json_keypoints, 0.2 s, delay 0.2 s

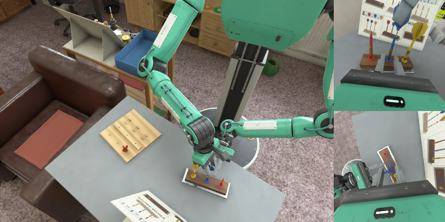R 592 -11 165, 10 33 -94, 96 -27 0, 33. L 561 -3 63, 96 -9 -26, -10 -100 0, 26. Base. Camera 992 -23 1012, -55 -23 -80, -39 92 0
{"right": {"points": [580.9, -51.0, 277.3, 566.9, -3.8, 164.7, 618.0, -18.0, 164.9]}, "left": {"points": [446.0, 8.5, 94.7, 559.1, -25.2, 63.2, 563.5, 20.2, 63.3]}, "base": [0.0, 0.0, 0.000]}

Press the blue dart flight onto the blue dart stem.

{"right": {"points": [578.0, -53.4, 270.4, 571.3, -5.6, 158.4, 613.7, -17.3, 159.4]}, "left": {"points": [445.9, 8.5, 94.8, 558.9, -25.2, 63.2, 563.3, 20.1, 63.4]}, "base": [0.1, 0.0, 0.000]}
